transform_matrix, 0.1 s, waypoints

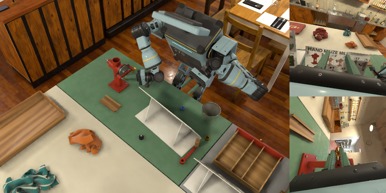R 553 -143 193, 66 -74 -11, 17 0 99, 16. L 503 280 364, 90 -17 -40, -18 -98 1, 49. Base. Camera 1407 793 1501, -48 -44 -76, -67 74 0
right matrix: 0.728 0.167 0.664 0.553 0.673 0.005 -0.739 -0.143 -0.127 0.986 -0.109 0.193; gripper: 0.016
left matrix: 0.391 -0.184 0.902 0.503 -0.060 -0.983 -0.174 0.280 0.918 0.014 -0.396 0.364; gripper: 0.049
base: 0.000 0.000 0.000

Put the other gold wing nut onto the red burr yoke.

right matrix: 0.726 0.173 0.665 0.563 0.676 -0.002 -0.737 -0.145 -0.126 0.985 -0.118 0.191; gripper: 0.001
left matrix: 0.401 -0.179 0.899 0.504 -0.047 -0.983 -0.175 0.279 0.915 0.028 -0.402 0.364
